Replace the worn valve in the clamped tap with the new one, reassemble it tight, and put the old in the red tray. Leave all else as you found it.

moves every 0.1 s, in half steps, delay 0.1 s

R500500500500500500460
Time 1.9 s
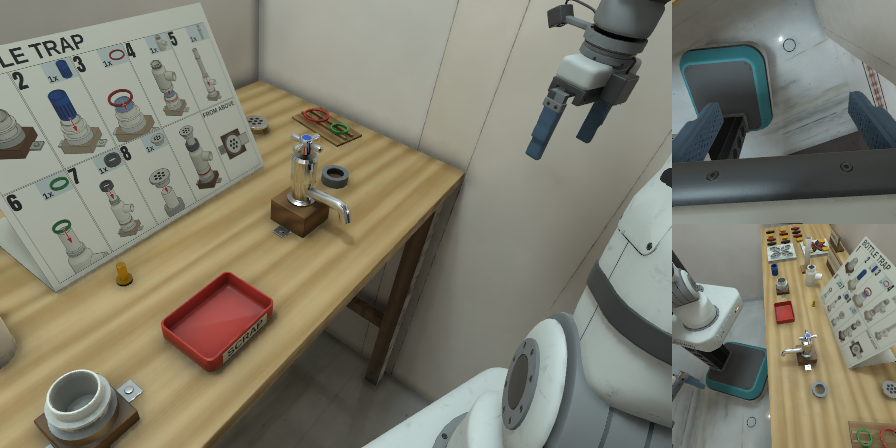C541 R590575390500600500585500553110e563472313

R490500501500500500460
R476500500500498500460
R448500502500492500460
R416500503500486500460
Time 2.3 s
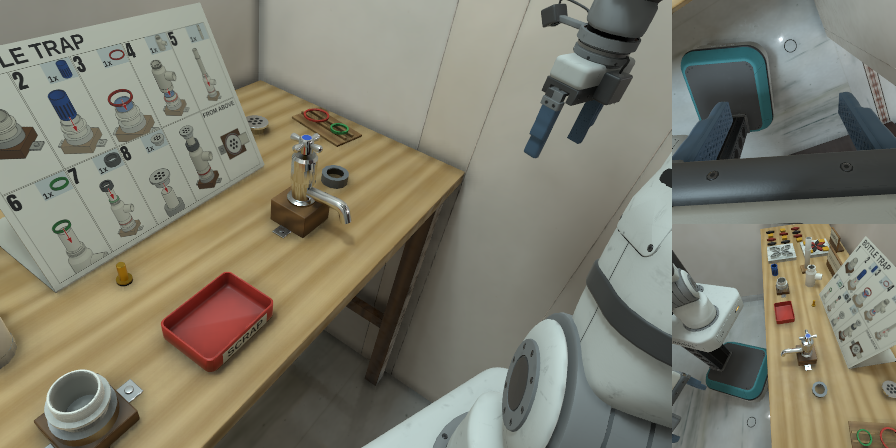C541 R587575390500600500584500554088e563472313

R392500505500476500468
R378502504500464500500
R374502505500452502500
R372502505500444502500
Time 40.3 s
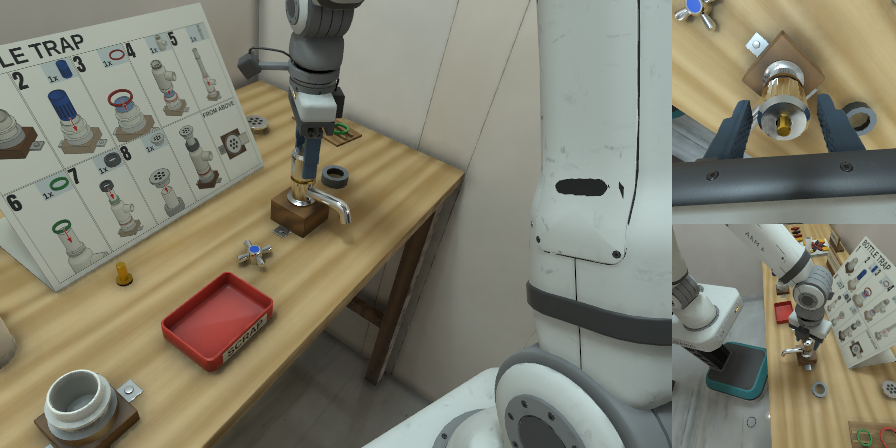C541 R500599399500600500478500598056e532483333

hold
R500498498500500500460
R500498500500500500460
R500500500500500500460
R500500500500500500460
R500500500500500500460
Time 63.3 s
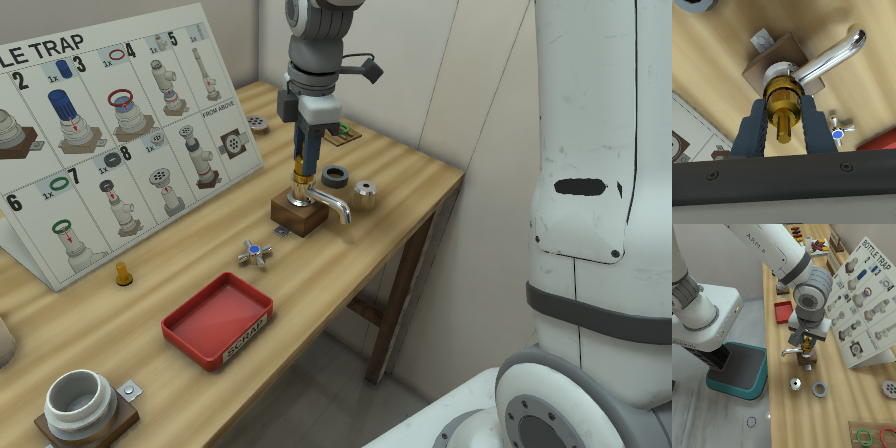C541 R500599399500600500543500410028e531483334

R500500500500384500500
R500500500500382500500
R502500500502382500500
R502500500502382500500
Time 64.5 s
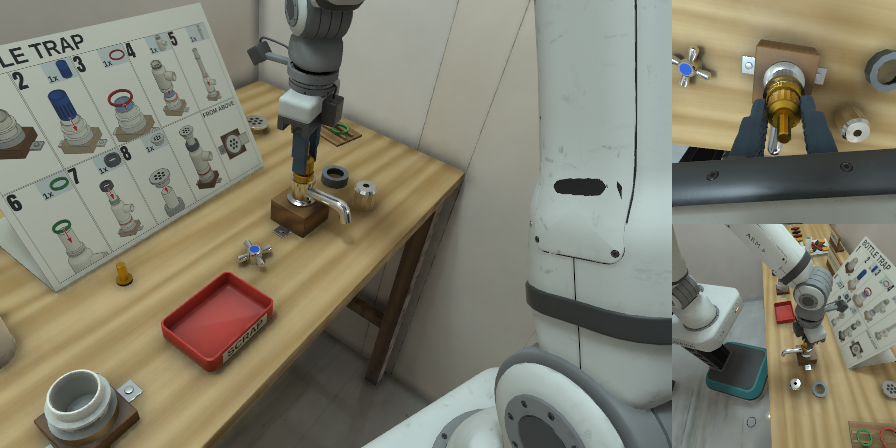C541 R500599399500600500528500596028e531483333

R502500500502382500500
R502500500502382500500
R502500500502382500500
R502500500502382500500
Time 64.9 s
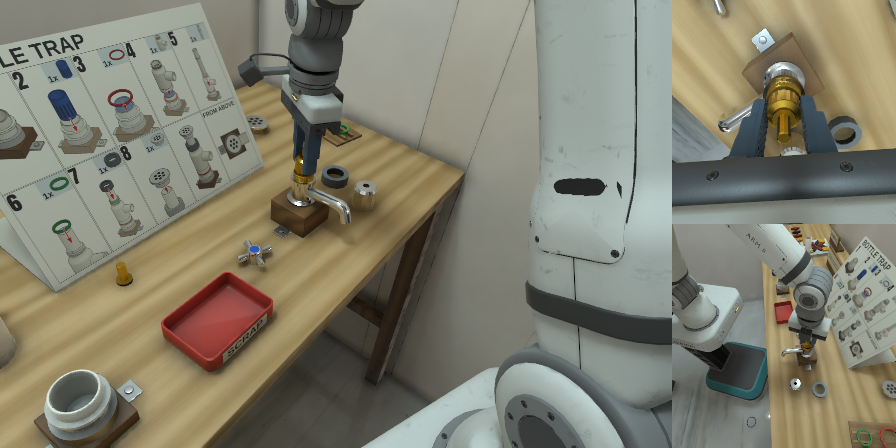C541 R500599399500600500448500586028e531483333

R502500500502380500500
R502500500502380500500
R502500502502382500500
R502500502500408500500
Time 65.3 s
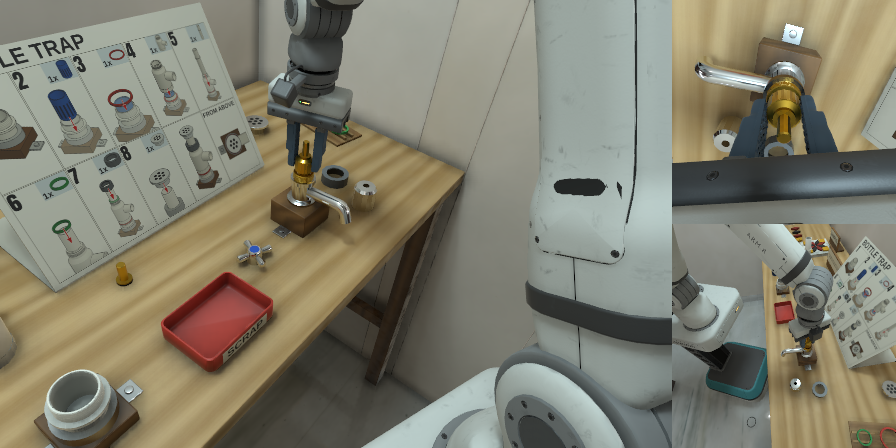C541 R500599399500600500402500519028e531483333

R502500502500450500500
hold
hold
hold
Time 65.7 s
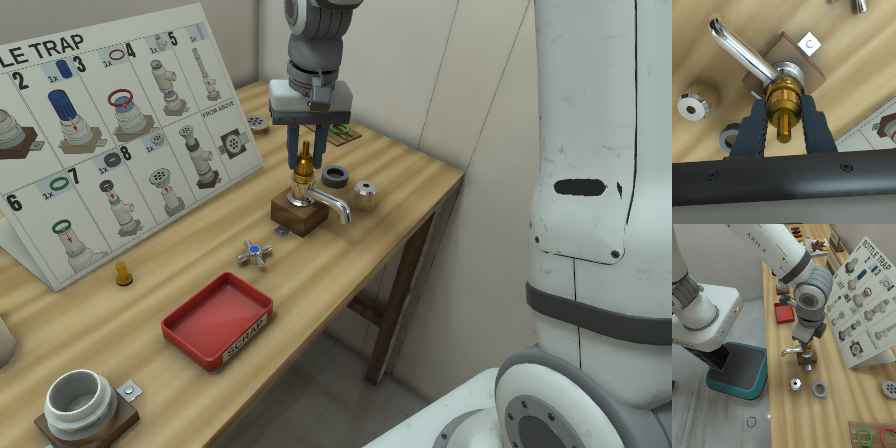C541 R500599399500600500403500477028e531483333

R500500500500500500500
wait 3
R500500500500500500510
R500500500500500500508
hold
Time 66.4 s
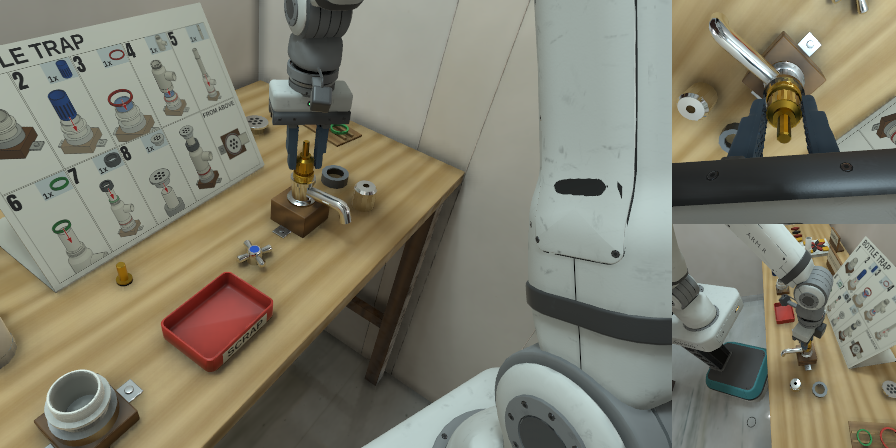C541 R500599399500600500403500477034e531483333

hold
R500500500500518500500
R500500500500562500500
R502498500500600500500
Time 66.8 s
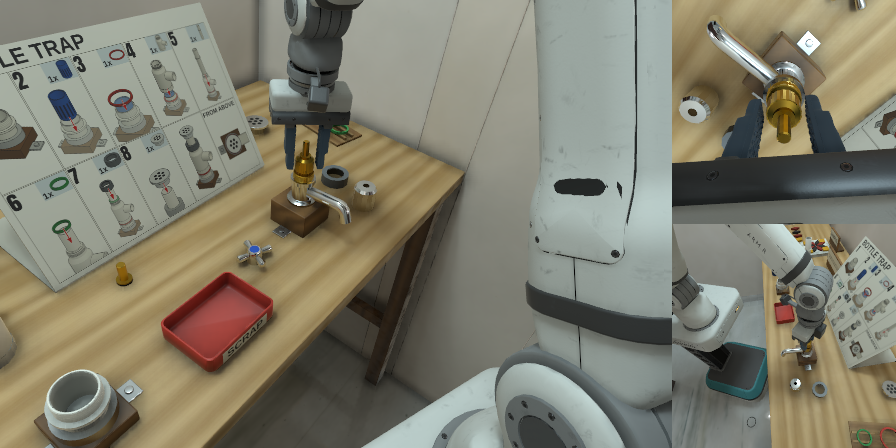C541 R500599399500600500401500485036e531483333

R502498500500616500500
R500500500500616500500
R500500500500618500500
R500500500500618500500
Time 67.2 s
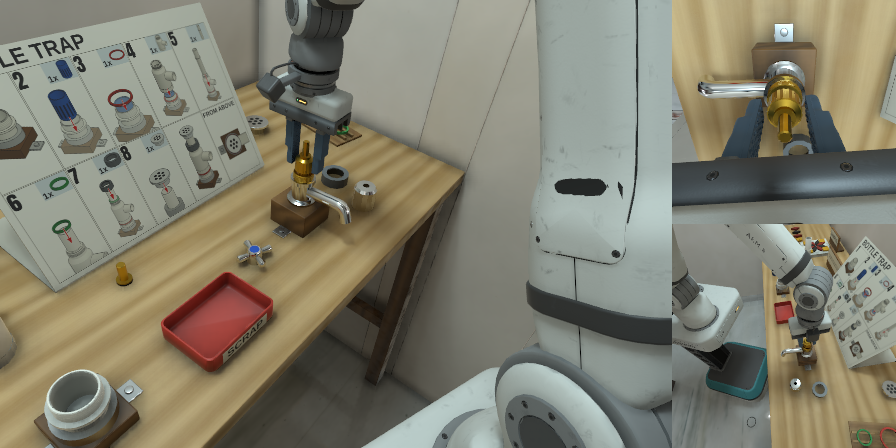C541 R500599399500600500415500552036e531483333

R500498500500618500500
R500500500500618500500
R500500500500618500500
R500500500500618500500
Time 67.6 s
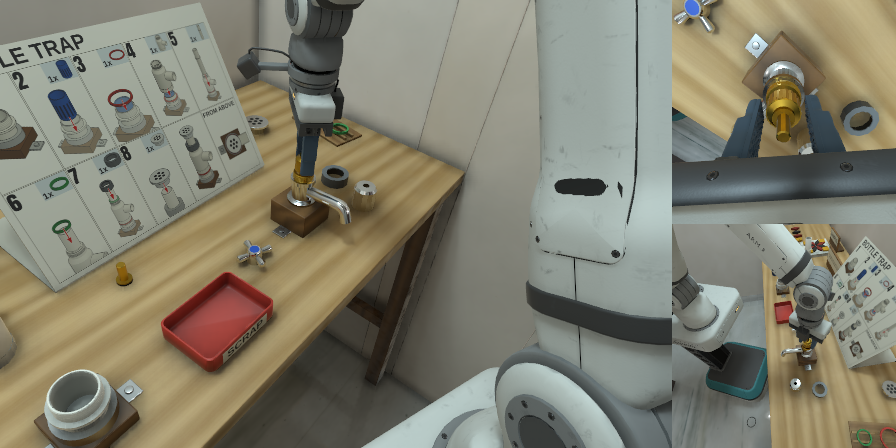C541 R500599399500600500491500600036e531483333

R500500500500618500500
R500500500500618500500
R500500500500618500500
R500498500500618500500
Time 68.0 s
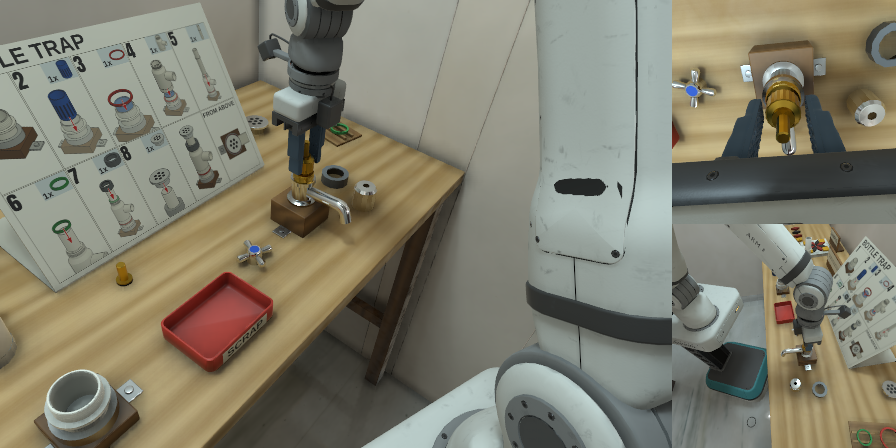C541 R500599399500600500567500574036e531483333

R500498500500618502500
R500500500500618502500
R502500500498618500500
R500500500498618500500
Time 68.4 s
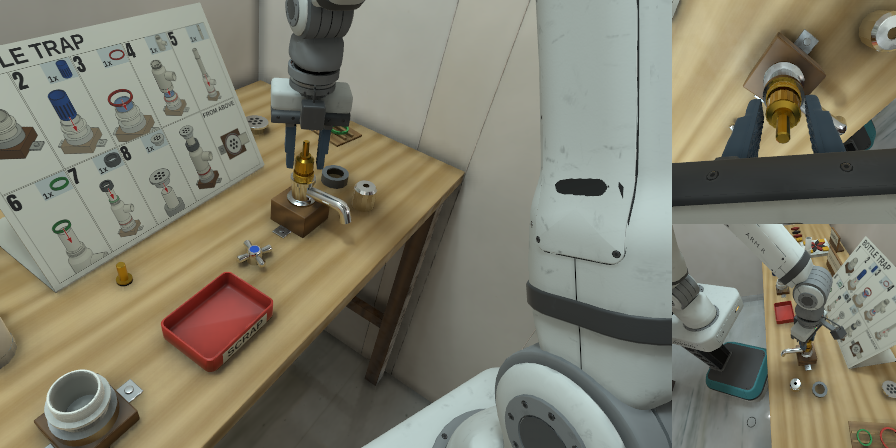C541 R500599399500600500600500501036e532483333

R500500500500618500500
R500500498500618500500
R500500498500618500500
R500500500500600500500
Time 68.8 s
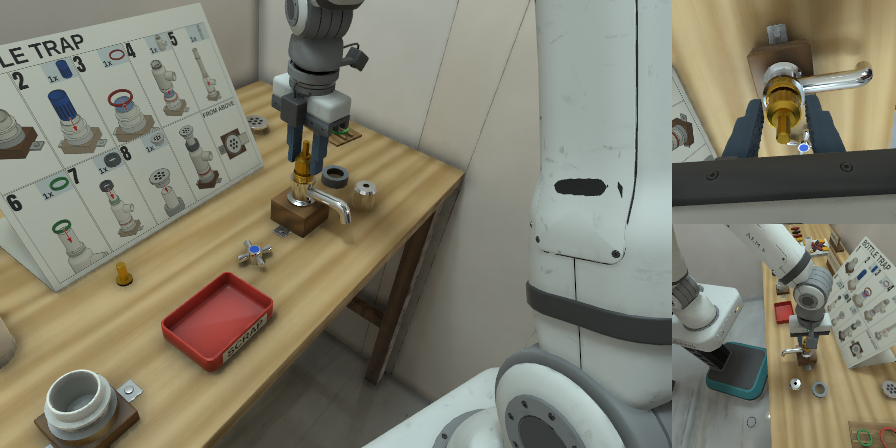C541 R500599399500600500576500435036e531483333

R500500500500558500500
hold
hold
R500498500500500500464
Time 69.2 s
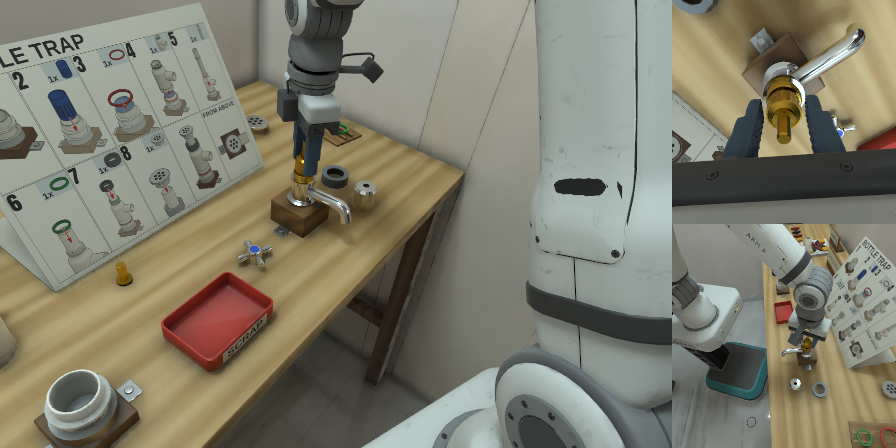C541 R500599399500600500538500408036e531483333

hold
hold
hold
R500500500500496500500
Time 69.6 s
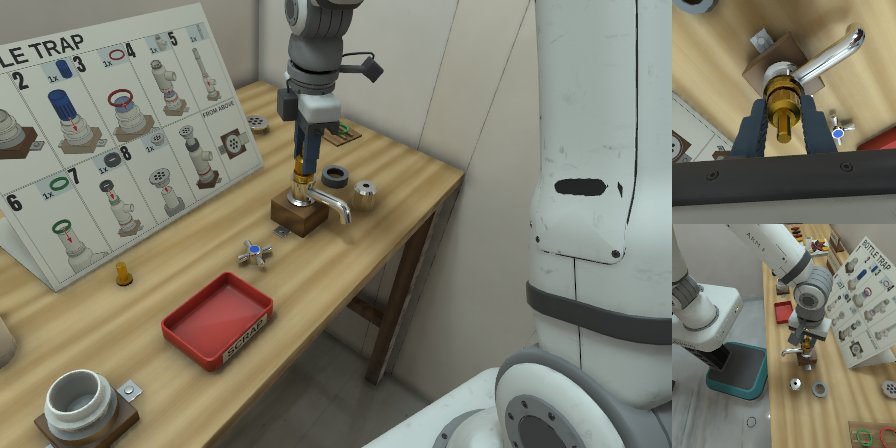C541 R500599399500600500538500408027e531483333

R500500500500462500500
R500498500500418500500
R500498500500390500500
R500498500500384500500
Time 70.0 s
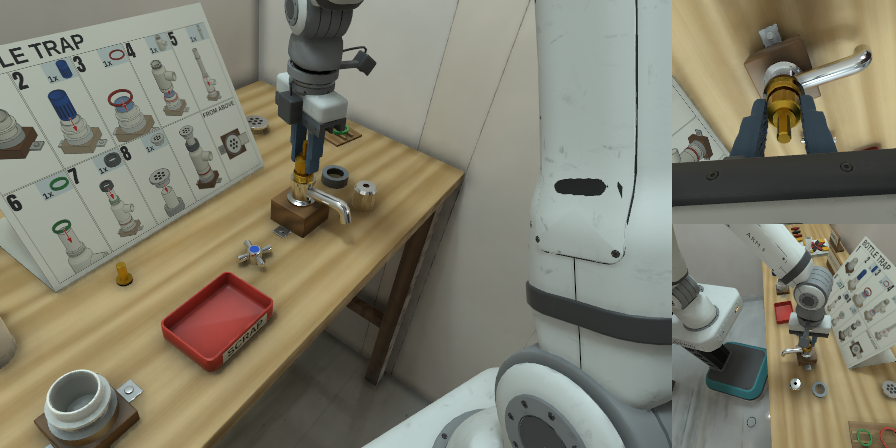C541 R500599399500600500569500428027e531483333

R500498500500382500500
R500498500500382500500
R502498500500382500500
R502498500500382500500
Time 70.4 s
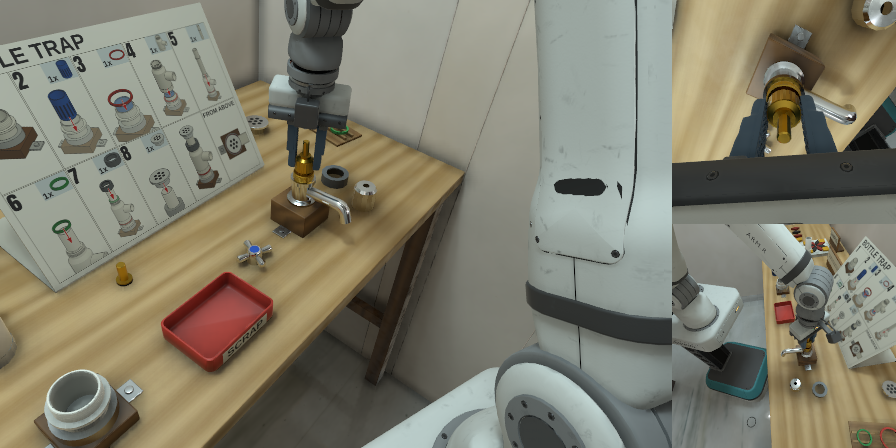C541 R500599399500600500600500501027e531483333

R502496500500382500500
R502496500500382500500
R502496500500382500500
R502496500500382500500
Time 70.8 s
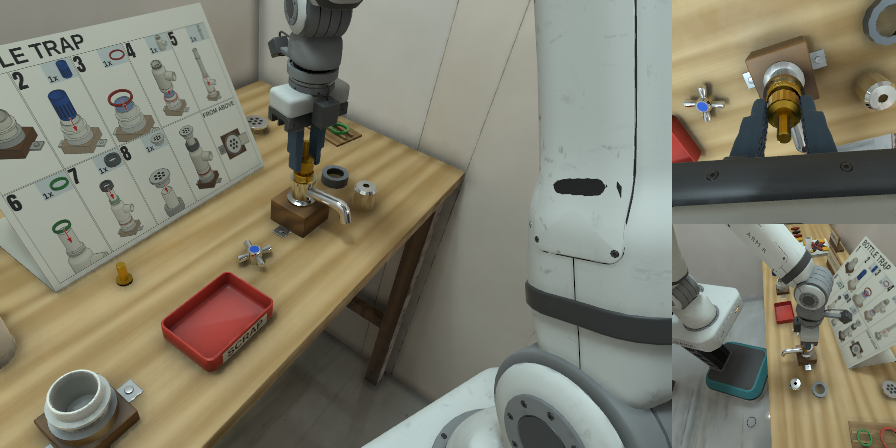C541 R500599399500600500567500574027e531483333

R502496500500382500500
R502496500500382500500
R502496500500382500500
R502496500500382500500
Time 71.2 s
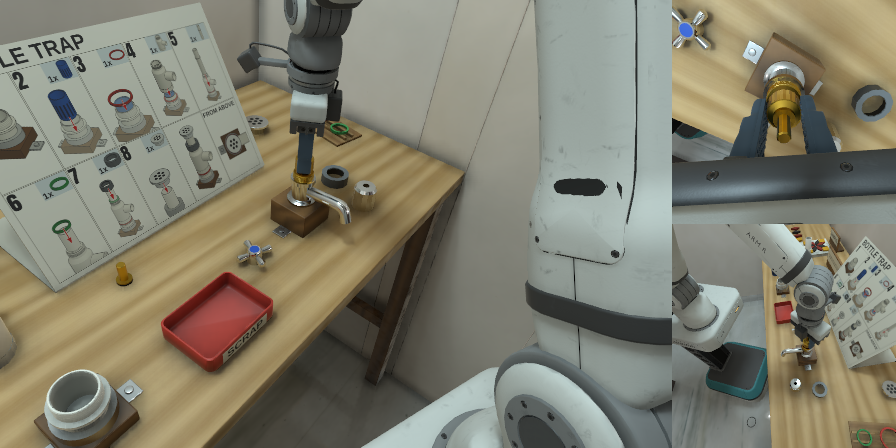C541 R500599399500600500491500600027e531483333

R502496500500382500500
R502494500500382500500
R502494500500382500500
R502494502500382500500
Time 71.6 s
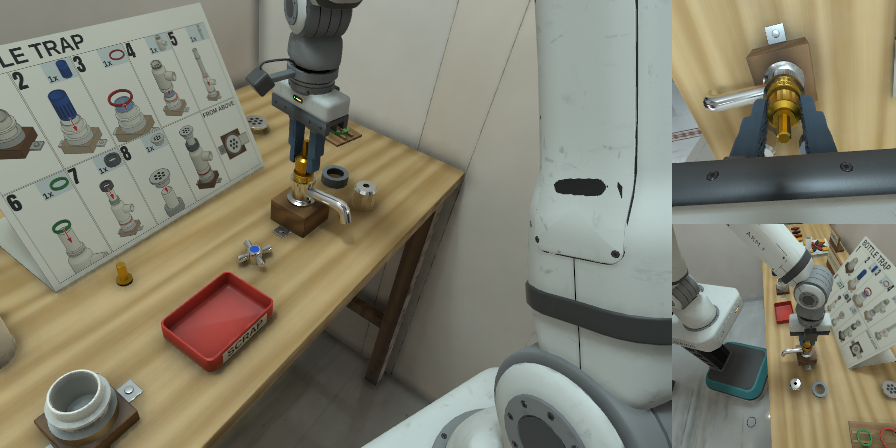C541 R500599399500600500421500561027e531483333

R502494502500382500500
R502494500500384500500
R500498500500420500500
R500500500500464500500
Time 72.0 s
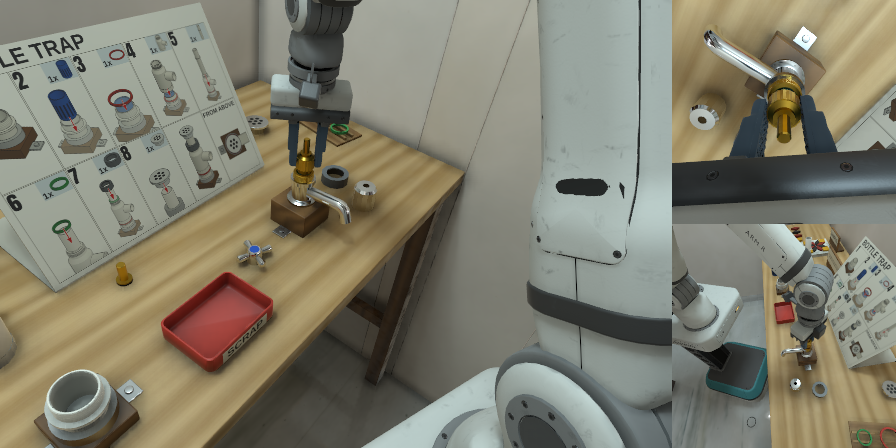C541 R500598399500600500401500485027e532483333

hold
hold
R500488498
R500474498
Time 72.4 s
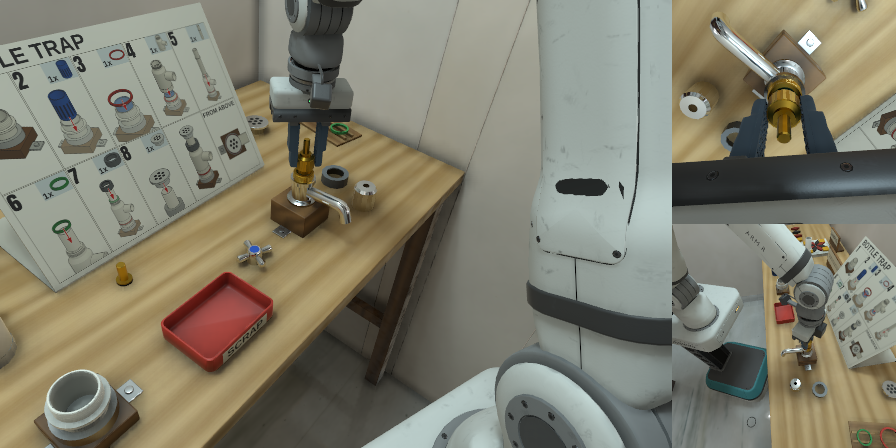C541 R500598399500600500402500478027e532483333

R496462498500504502500
R488458497500514502500
R463466487500544500500
R434478478500574500500
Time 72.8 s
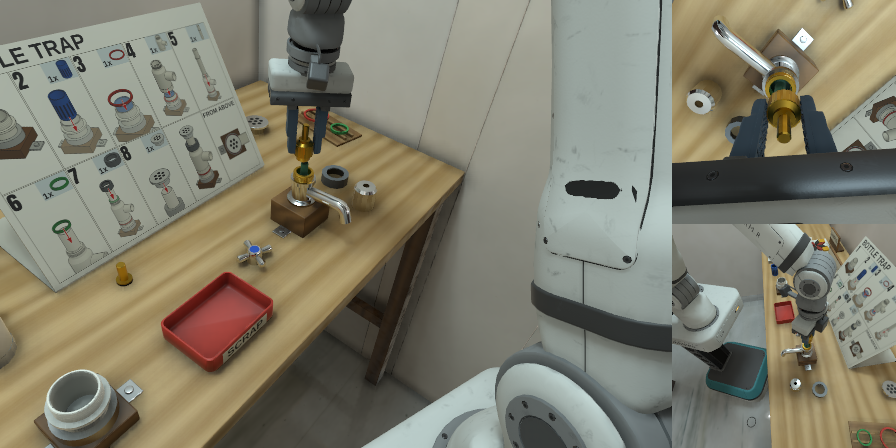C541 R498591398500600500401500485027e533481330

R417500469498596500500
R413516469498606500500
R421536473500610500500
R430554474500612500500
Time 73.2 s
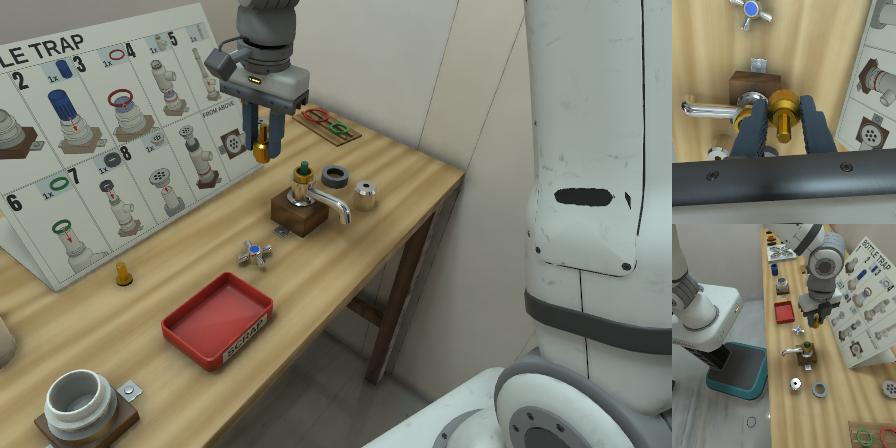C541 R482592393500600500413500550027e527482328

R446572480500612500500
R461582487498612502500
R477588492500612502500
R488588495500610500500
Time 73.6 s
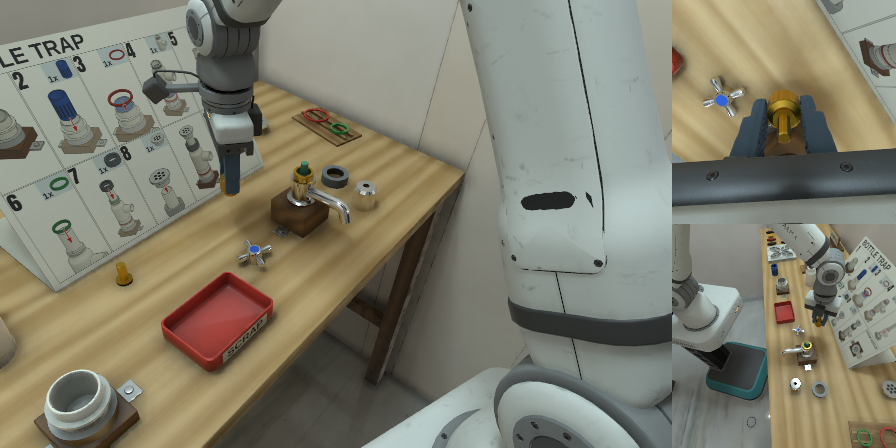C541 R472607389500600500474500596027e517488333

R494576497500592500500
R498558498500570500500
R502536498500540500500
R502522500500516500500
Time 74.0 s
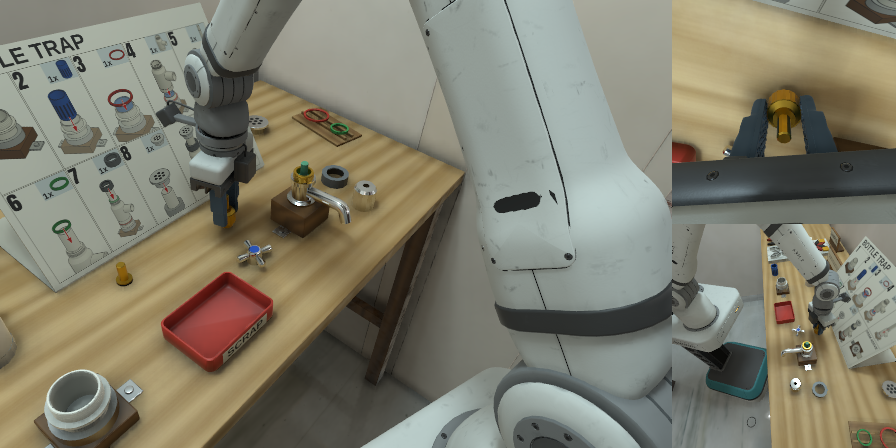C541 R471621389500600500532500595027e511494339

R500510500
hold
hold
R500502500500500500514
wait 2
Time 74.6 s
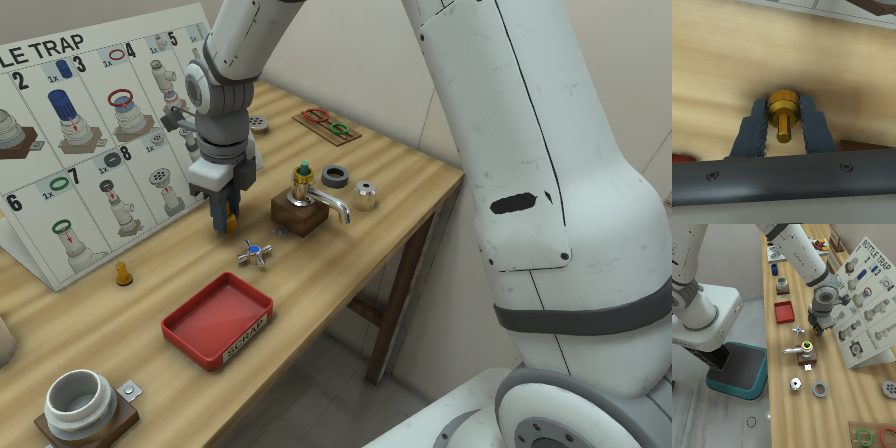C541 R471623388500600500535500594027e510496340

hold
hold
hold
R500490500
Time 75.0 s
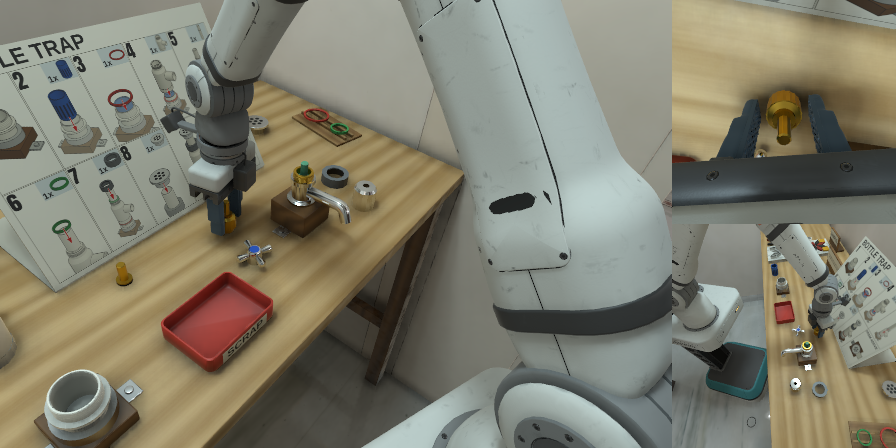C541 R471623388500600500535500594041e510496340

R500476500
R500446500
R502414500
R512390505
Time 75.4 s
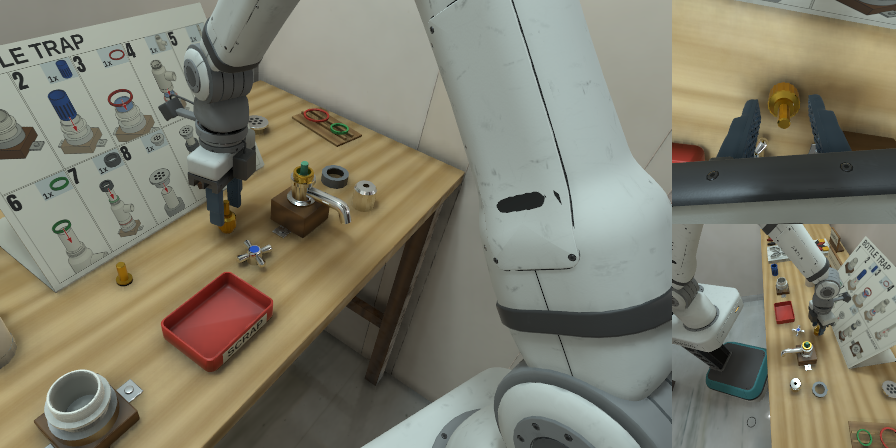C541 R471618388500600500535500594041e512494338

R533384511
R562400521
R591432532
R608466537
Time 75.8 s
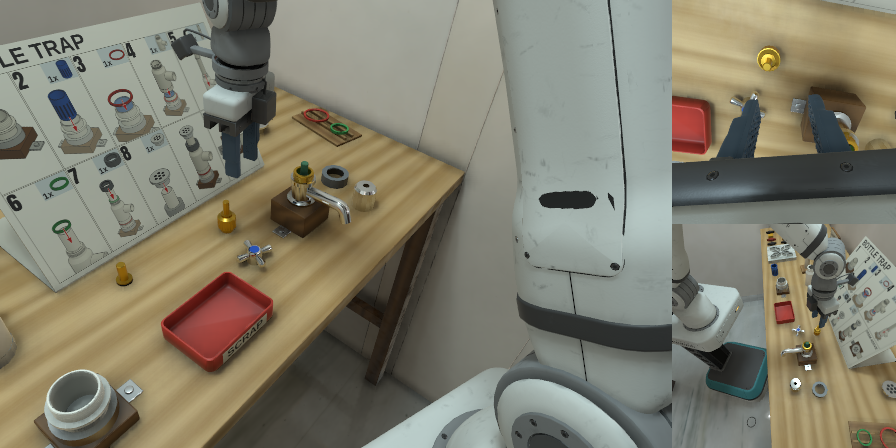C541 R479595391500600500535500594041e522484330

R610494539500500500500
R587516531
R552536518
R521542506
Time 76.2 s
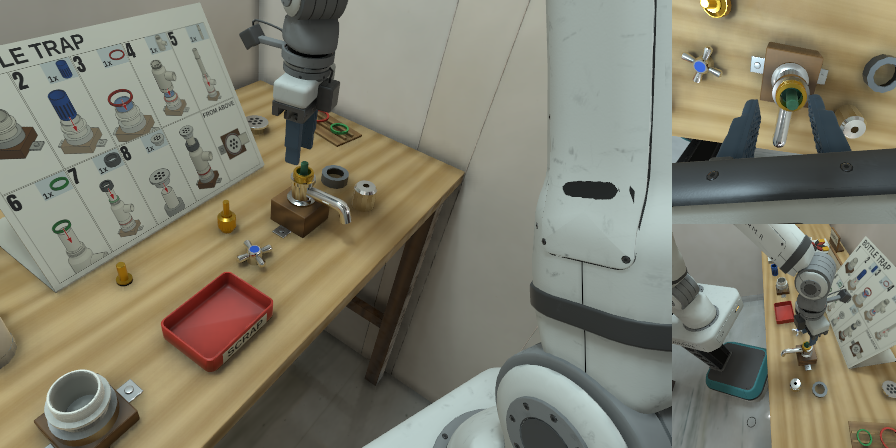C541 R499594398499600500535500594041e532481330

R504536502
R500522500
hold
hold
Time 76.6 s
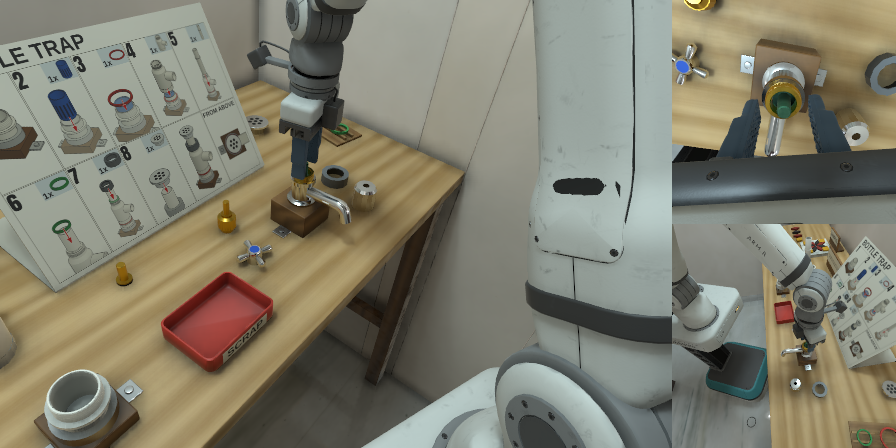C541 R500600399500600500535500594041e531483334

hold
R500500500500500500460
R500500500
hold
hold
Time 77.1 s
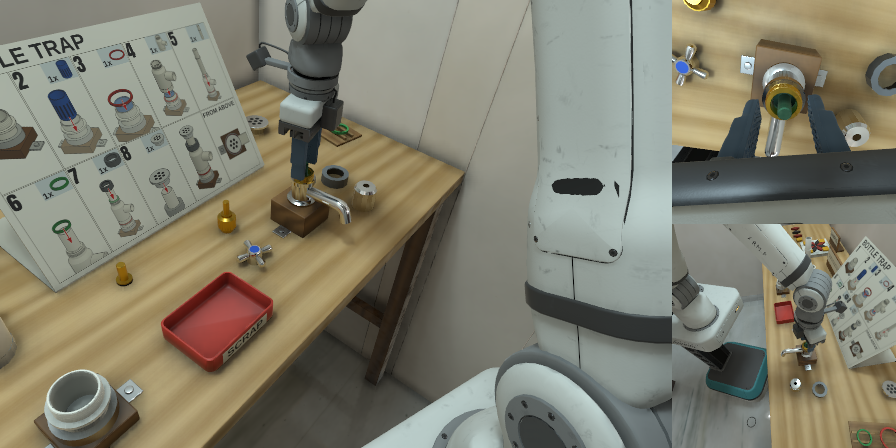C541 R500601399500600500535500594036e531483334

hold
hold
hold
hold
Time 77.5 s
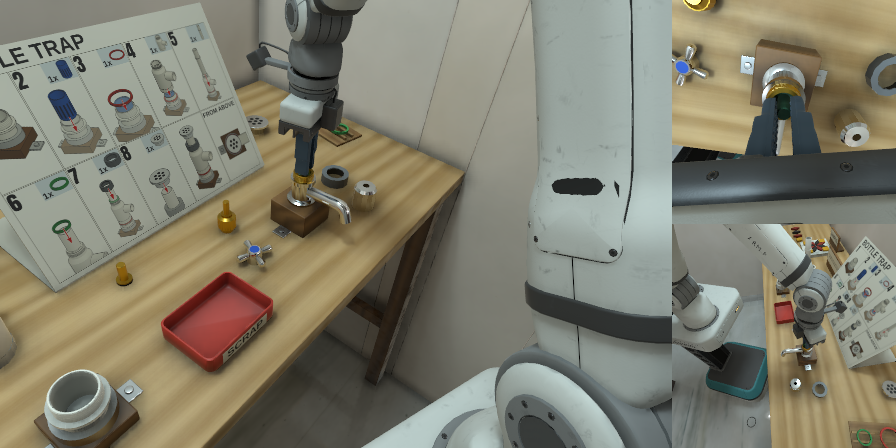C541 R500601399500600500535500594010e531483334

R500498500
R500488500
R500478500500498500500
R502468498500494500500
R501464494500488500500
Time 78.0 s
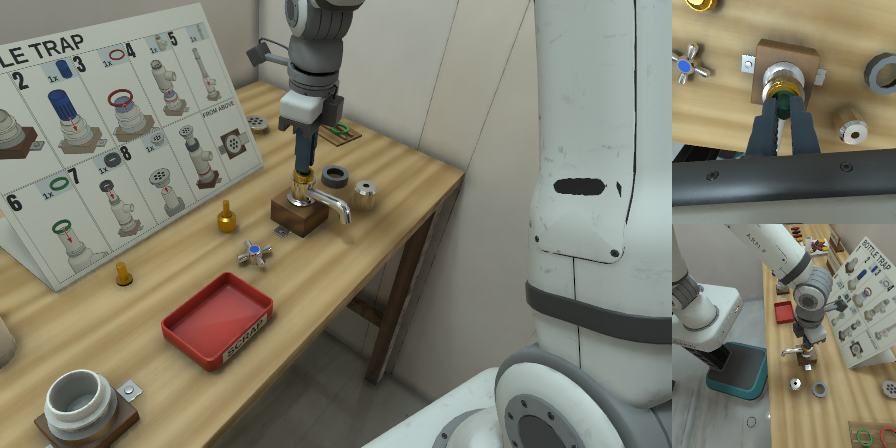C541 R500599399500600500534500594010e532483333

R503464468500480500500
R504472433500472500500
R507488397500466500500
R508508381500460500500
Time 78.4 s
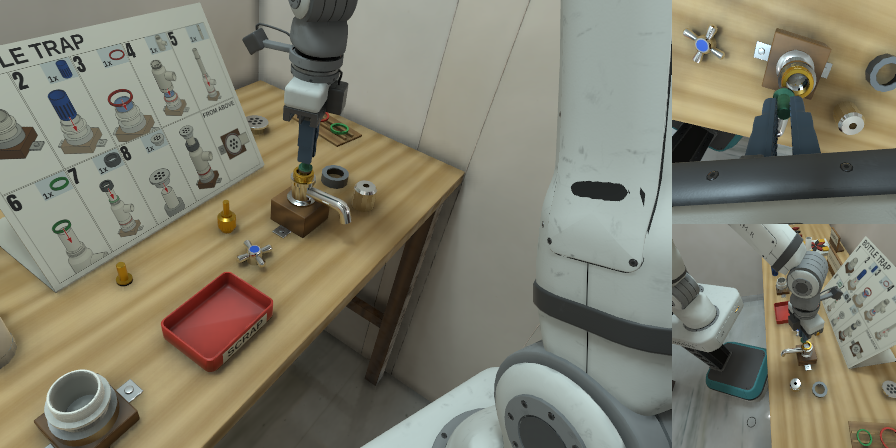C541 R501592392500600500522500598010e534478326

R508540383500458500500
R507570397498460500500
R506598429498466500500
R504610457498472500500
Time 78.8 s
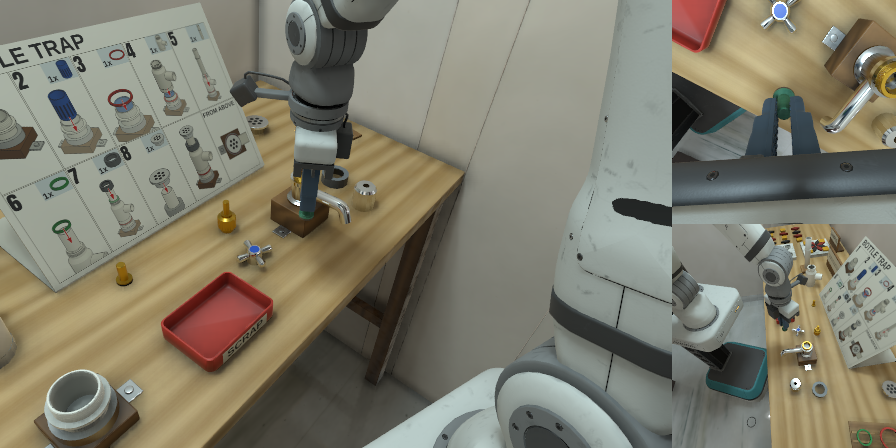C541 R502599370500600501494499600010e537474315

R502596482500478500500
R501568494500484500500
R500540500
R500524500
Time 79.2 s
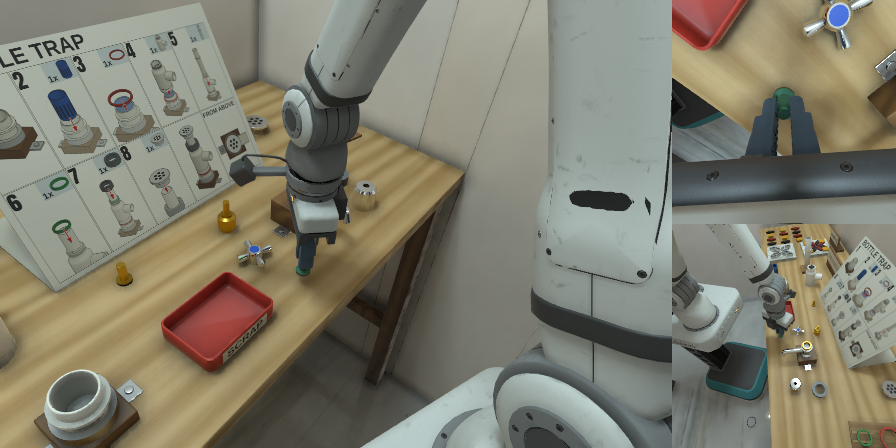C541 R503618364500600500477500597010e529479325

R500512500
hold
hold
R500502500500498500518
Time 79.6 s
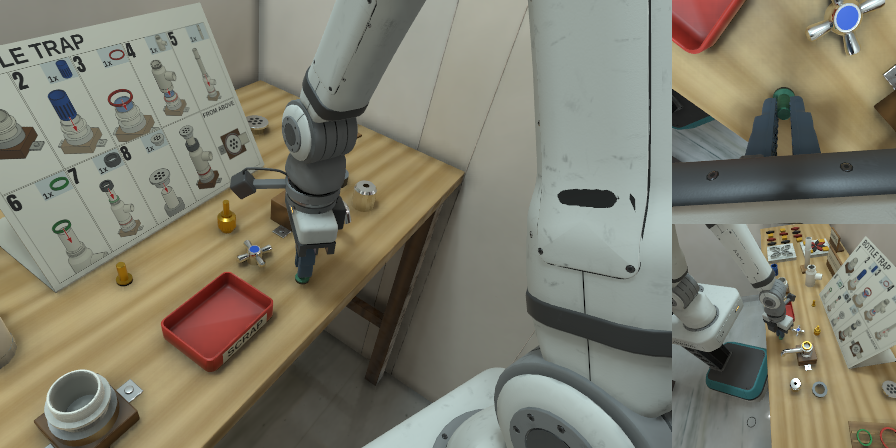C541 R503621364500600500477500597010e527481327

hold
hold
hold
hold
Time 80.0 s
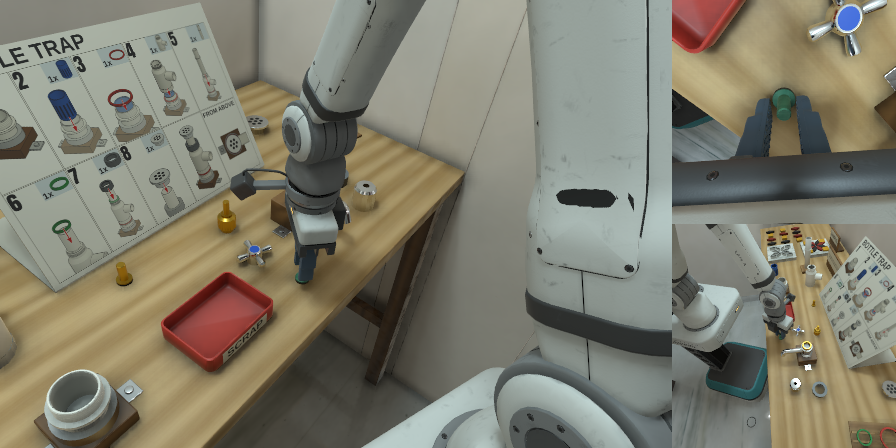C541 R503622364500600500476500597021e527481328

R500498500
R500488500
R500472500
R488454499500504500500
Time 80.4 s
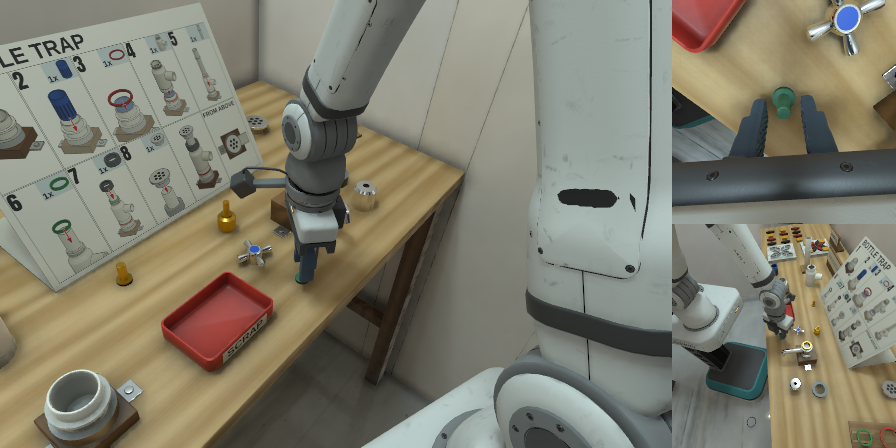C541 R503620364500600500476500597028e527481327

R465440495500510500500
R429446492500520500500
R395468487500532500500
R370492485500546500500
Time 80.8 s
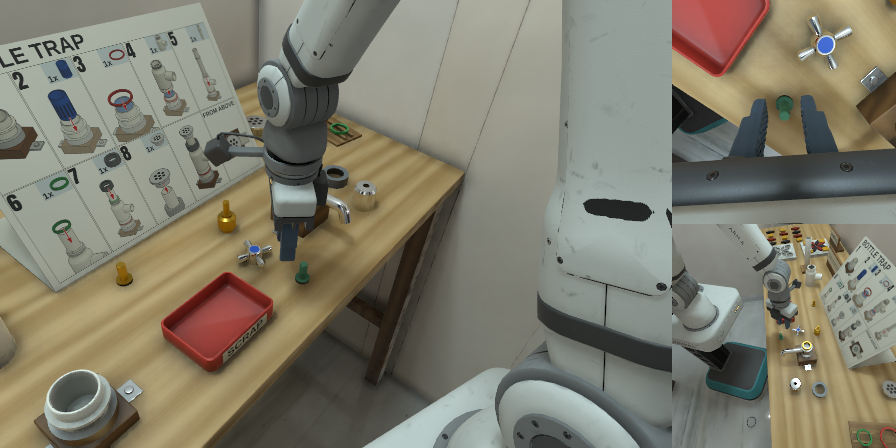C541 R493610363500600500485500599028e529477319

R362500484498562500500
R362500482498568500500
R362500482498566502500
R366504483500556502500
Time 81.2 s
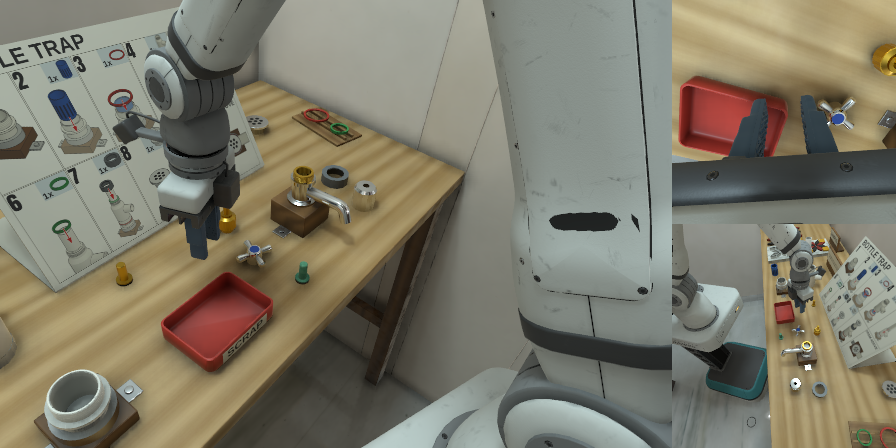C541 R466609359501600500527500596028e516482319

R380508486500544502500
R409514490500528500500
R447520494500514502500
R478518496500506502500
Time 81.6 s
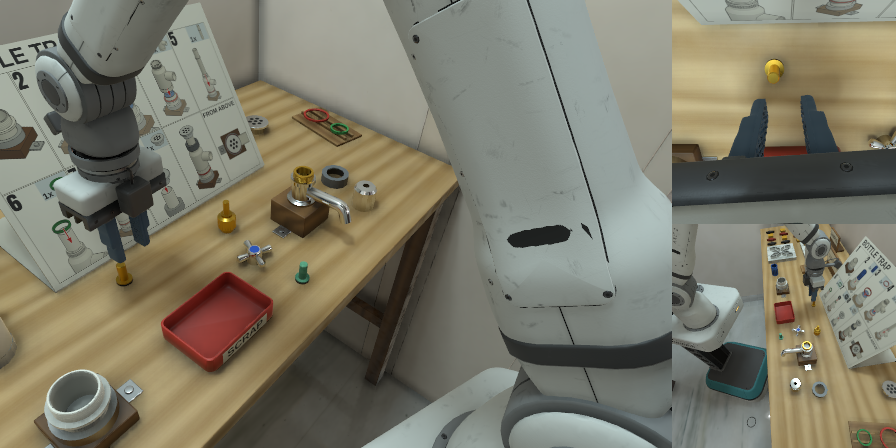C541 R444611357501600500552499586028e502489320

hold
hold
hold
hold
hold
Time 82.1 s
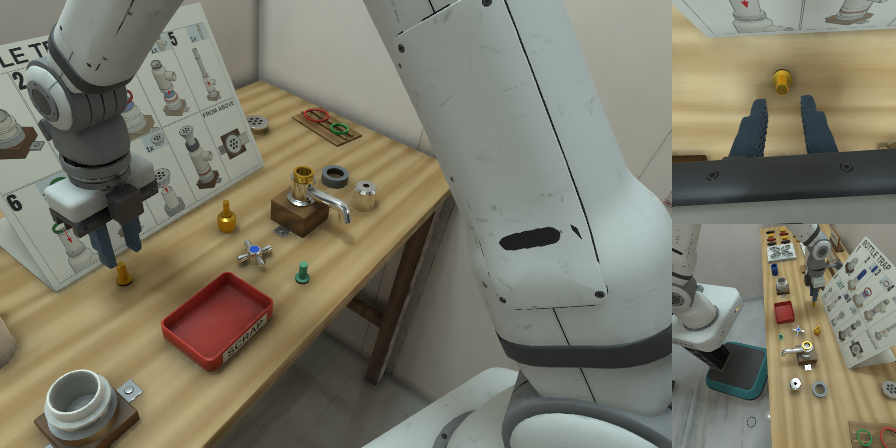C541 R442613357500600500553500585028e500491320

R494506503
R490516505
R490530505
R494538503
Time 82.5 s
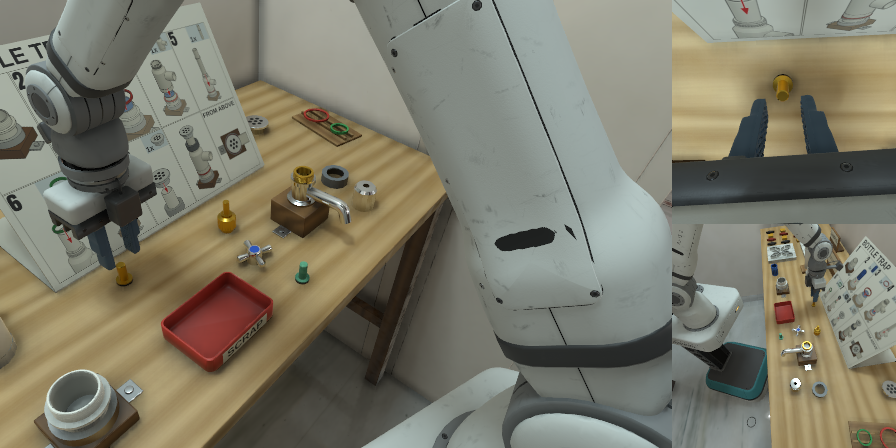C541 R441615357500600500553500585028e499492321

R498534500
R500522500
R500510500
hold
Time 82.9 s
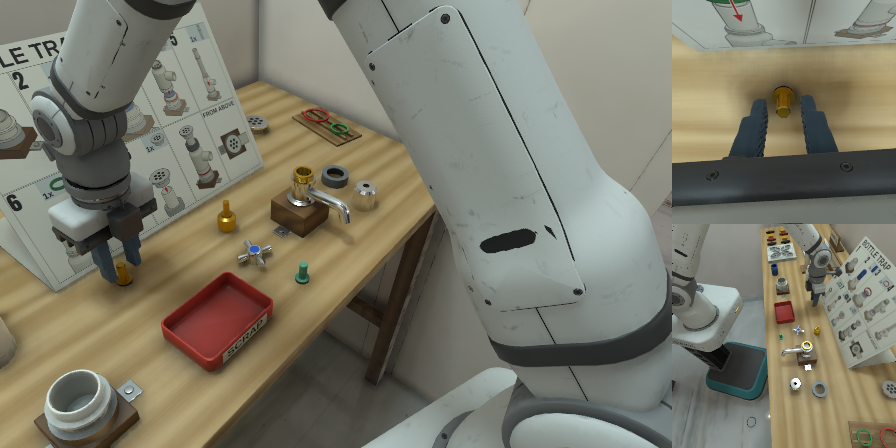C541 R441621357500600500553500585028e496496323

hold
hold
R500498500500500500472
hold
R500500500
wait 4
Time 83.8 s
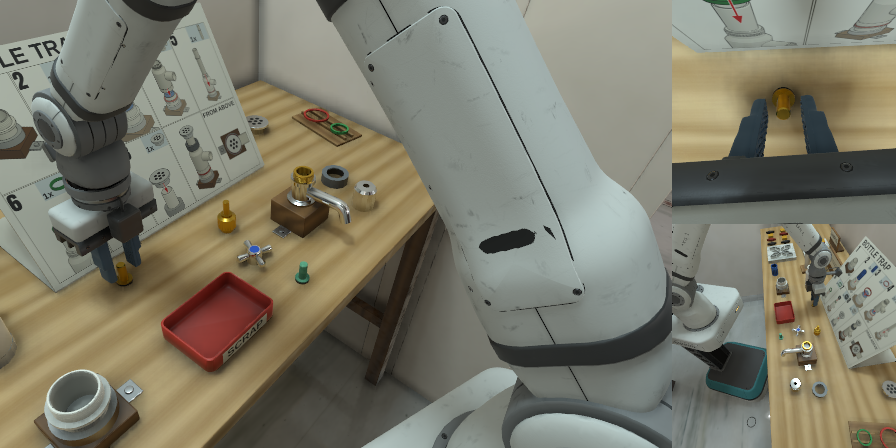C541 R441621357500600500553500585028e495496323

hold
hold
hold
R500490500
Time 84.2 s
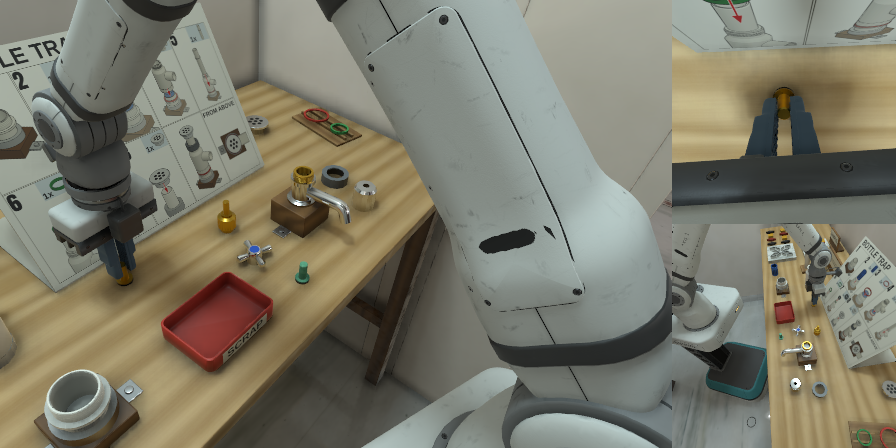C541 R441621357500600500553500585010e495496323

R500474500
R502446502
R506414503
R521392514
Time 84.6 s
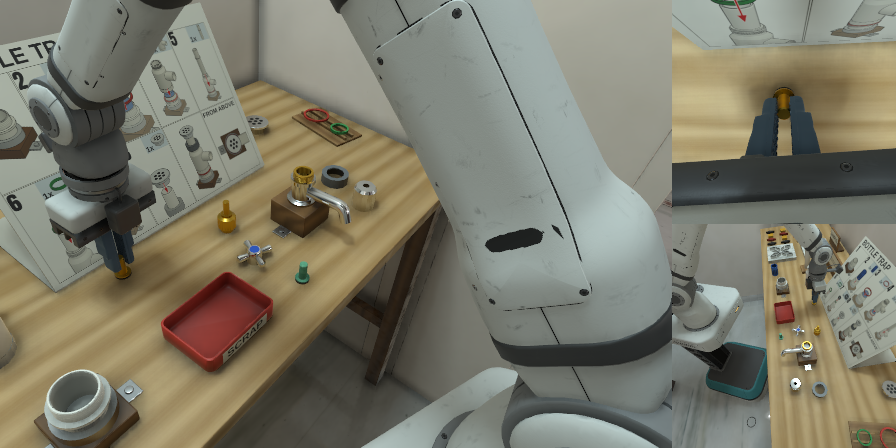C541 R441616357500600500553500585010e498493322

R543388528
R566408547
R587438561
R602468572
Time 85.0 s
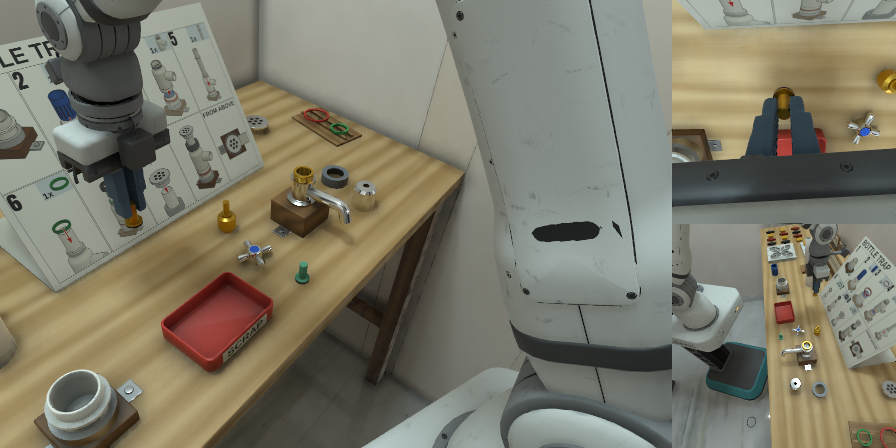C541 R448595363499600500553500585010e511484318

R609488575
R609498575
R609500577
R609500577
